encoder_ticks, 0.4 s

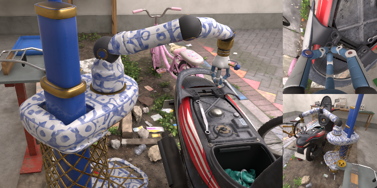R joints 66 67 63 77 -60 72 -136, 533 -300 79, 0 1 -100, -73 68 1, 7, tips 0 -12 146, 11 6 146, -9 5 145. Torso joints 478. Base. Camera -696 -799 705, 68 55 -49, 64 -77 3
2795,2810,2768,2924,1369,2864,498,7,0,-12,146,11,6,146,-9,5,145,478,0,0,2048

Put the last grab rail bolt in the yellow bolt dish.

2794,2808,2768,2922,1372,2867,499,0,0,-4,142,0,-5,137,1,2,140,478,0,0,2048
